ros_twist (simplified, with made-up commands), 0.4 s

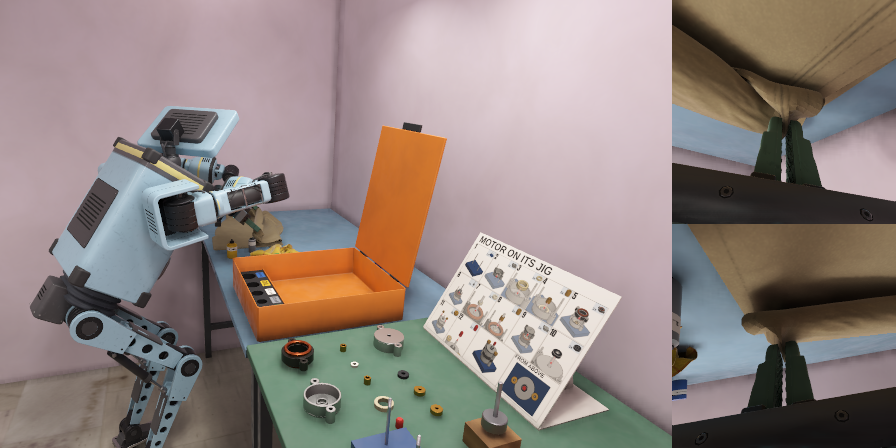R 493 15 71, 71 -16 -68, 22 98 0, 6. L 681 358 63, 58 0 -81, 1 100 0, 6. Base. Camera -454 -1606 642, 62 73 -28, 77 -64 5

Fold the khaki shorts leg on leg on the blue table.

right_twist: {linear: {x: -0.082, y: 0.029, z: -0.042}, angular: {x: -0.01, y: -0.05, z: 0.00}}
right_gripper: {position: 0.007}
left_twist: {linear: {x: -0.046, y: 0.016, z: -0.028}, angular: {x: -0.01, y: -0.04, z: 0.03}}
left_gripper: {position: 0.007}
cmd_vel: {linear: {x: 0.000, y: 0.000}, angular: {z: 0.000}}
